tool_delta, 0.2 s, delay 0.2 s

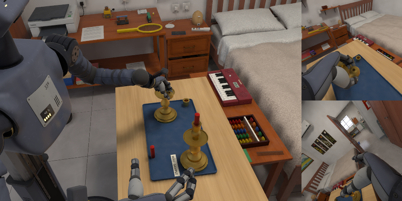R -5 449 313, 26 19 95, 96 2 -27, 96, tips 15 -12 123, 21 106 124, 4 106 125, -13 107 122, -28 104 102. L 36 786 976, 46 89 -8, -16 0 -99, 29, tips 15 -24 124, 25 -68 125, 7 -67 125, -11 -43 56, -22 -42 51. Camera 1005, -4 64 76, 100 6 0

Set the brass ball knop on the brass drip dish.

R500500500500500500500 L493434451494500514485t503469489i497517495m499515494r500500500l501501501
